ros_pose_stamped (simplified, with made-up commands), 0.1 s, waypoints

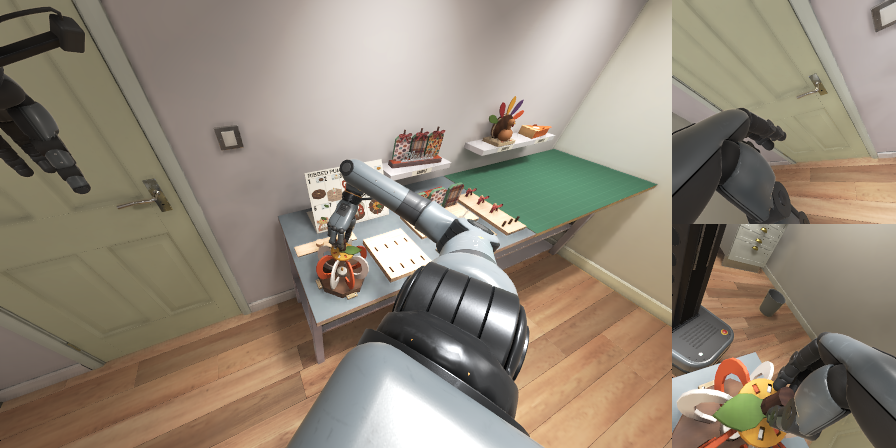R 390 -511 195, 1 0 -100, 2 100 0, 17, tips 17 30 124, 25 65 125, 6 64 124, -13 40 66. L 589 -79 571, 0 0 -100, -100 0 0, 96, tips 17 13 122, 29 -106 123, 6 -107 125, -18 -107 121. Camera 101 -69 725, 44 -62 -65, -81 -59 0
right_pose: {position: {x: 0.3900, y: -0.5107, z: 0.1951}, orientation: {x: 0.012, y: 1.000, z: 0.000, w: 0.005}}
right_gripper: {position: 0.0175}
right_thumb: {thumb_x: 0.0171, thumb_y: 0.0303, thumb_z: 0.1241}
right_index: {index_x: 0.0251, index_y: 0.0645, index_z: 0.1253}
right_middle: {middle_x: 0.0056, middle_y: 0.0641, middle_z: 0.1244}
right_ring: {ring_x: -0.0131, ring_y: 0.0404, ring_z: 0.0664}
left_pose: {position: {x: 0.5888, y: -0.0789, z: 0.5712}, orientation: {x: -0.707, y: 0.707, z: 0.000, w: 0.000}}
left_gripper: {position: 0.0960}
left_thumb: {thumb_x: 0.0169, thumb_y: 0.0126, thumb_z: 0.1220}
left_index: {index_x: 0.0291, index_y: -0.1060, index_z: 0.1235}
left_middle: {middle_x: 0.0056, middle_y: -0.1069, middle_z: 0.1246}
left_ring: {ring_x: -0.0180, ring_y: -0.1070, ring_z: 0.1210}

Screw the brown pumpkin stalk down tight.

right_pose: {position: {x: 0.3888, y: -0.5109, z: 0.1945}, orientation: {x: 0.015, y: 1.000, z: 0.000, w: 0.004}}
right_gripper: {position: 0.0016}
right_thumb: {thumb_x: 0.0172, thumb_y: 0.0348, thumb_z: 0.1239}
right_index: {index_x: 0.0252, index_y: 0.0643, index_z: 0.1250}
right_middle: {middle_x: 0.0056, middle_y: 0.0617, middle_z: 0.1244}
right_ring: {ring_x: -0.0132, ring_y: 0.0404, ring_z: 0.0665}
left_pose: {position: {x: 0.5877, y: -0.0796, z: 0.5709}, orientation: {x: -0.705, y: 0.709, z: 0.000, w: 0.000}}
